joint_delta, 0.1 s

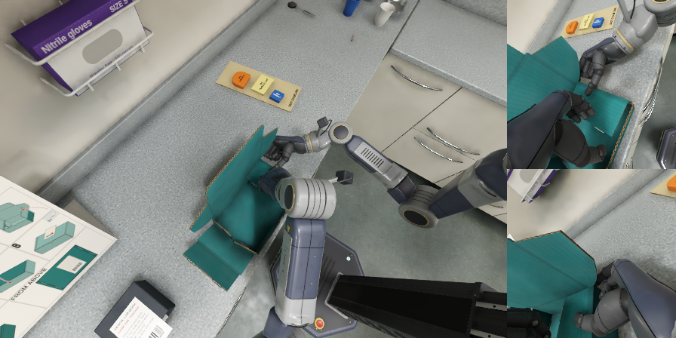R joints 19 3 -10 90 64 -56 17, 510 -81 75, 13 95 -28, 96 -19 -20, 29, tips 20 15 125, 15 76 126, 6 43 73, -10 41 64, -21 39 58. L joints 16 42 -60 103 33 -96 24, 417 -7 115, -19 10 -98, -80 57 21, 52, tips 15 -15 124, 21 -82 126, 4 -83 125, -12 -84 122, -26 -81 111. Torso joints 670. Base. Camera 410 200 694, 18 -37 -91, -83 -55 6

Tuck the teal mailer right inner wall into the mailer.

R500498499499498503497485t495504500i500493499m500500499r500500500l500500500 L513494493499530547416501t500502500i500501500m500503500r500503500l499498499 B500500500
